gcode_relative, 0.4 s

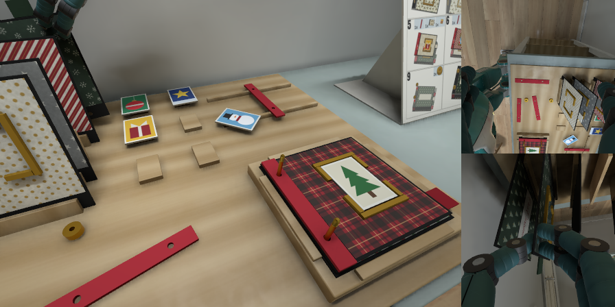R 616 65 173, 8 68 -73, -99 16 4, 0, tips 0 -8 145, 12 6 146, -12 6 146. L 289 343 354, 1 0 -100, 100 0 1, 126, tips 0 75 145, 12 -74 147, -12 -74 147. Base. Head -22 42. Camera 186 -31 244, 69 -28 -67, -37 -93 0

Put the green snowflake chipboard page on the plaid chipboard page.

T1 G91 G1 X-15.8 Y-85.8 Z11.5 A-0.1 B-0.2 C-0.1 S0.0
T1 M100 (thumb) 0.0 2.7 -1.5
T1 M100 (index) 0.0 -2.1 -1.2
T1 M100 (middle) 0.0 -2.1 -1.7
